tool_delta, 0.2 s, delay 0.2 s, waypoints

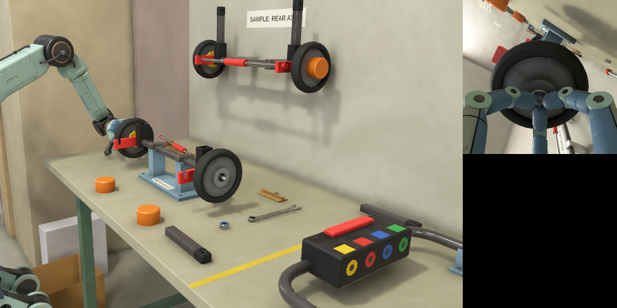R -338 322 1437, 59 0 -81, 81 0 59, 10, tips 0 -14 133, 11 7 133, -10 6 133. Base. Camera 422, 1 25 97, 100 -2 0

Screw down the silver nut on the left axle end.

R500500500500500499511t500495500i504503500m494504499 B500500500
